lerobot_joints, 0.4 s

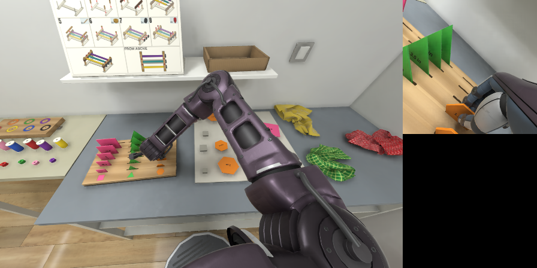R joints 100 16 -130 104 -135 70 -52, 535 -45 49, 11 -1 -99, 94 -33 11, 1, tips 13 30 104, 21 44 105, 5 43 104, -8 35 50, -18 34 45. Torso joints 635. Base. Head -28 47. Camera 122 -39 556, 60 -32 -73, -47 -88 0
{"j1.pos": 99.6, "j2.pos": 15.6, "j3.pos": -130.3, "j4.pos": 103.9, "j5.pos": -134.7, "j6.pos": 69.8, "j7.pos": -52.1, "grip.pos": 1, "thumb_x.pos": 12.8, "thumb_y.pos": 29.7, "thumb_z.pos": 104.1, "index_x.pos": 20.6, "index_y.pos": 43.6, "index_z.pos": 105.4, "middle_x.pos": 5.4, "middle_y.pos": 43.1, "middle_z.pos": 104.4, "ring_x.pos": -8.5, "ring_y.pos": 34.7, "ring_z.pos": 50.2, "little_x.pos": -17.9, "little_y.pos": 33.8, "little_z.pos": 45.3, "t1.pos": 635.2, "forward.pos": 0.0, "left.pos": 0.0, "turn_left.pos": 0.0, "pan.pos": -28.0, "tilt.pos": 46.9}

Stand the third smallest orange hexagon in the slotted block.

{"j1.pos": 99.6, "j2.pos": 15.6, "j3.pos": -130.3, "j4.pos": 104.0, "j5.pos": -134.7, "j6.pos": 69.8, "j7.pos": -52.1, "grip.pos": 13, "thumb_x.pos": 12.7, "thumb_y.pos": 27.3, "thumb_z.pos": 104.0, "index_x.pos": 20.4, "index_y.pos": 51.1, "index_z.pos": 105.2, "middle_x.pos": 5.4, "middle_y.pos": 50.8, "middle_z.pos": 104.3, "ring_x.pos": -8.5, "ring_y.pos": 34.7, "ring_z.pos": 52.2, "little_x.pos": -17.9, "little_y.pos": 33.8, "little_z.pos": 46.3, "t1.pos": 635.2, "forward.pos": 0.0, "left.pos": 0.2, "turn_left.pos": 0.0, "pan.pos": -28.1, "tilt.pos": 46.9}
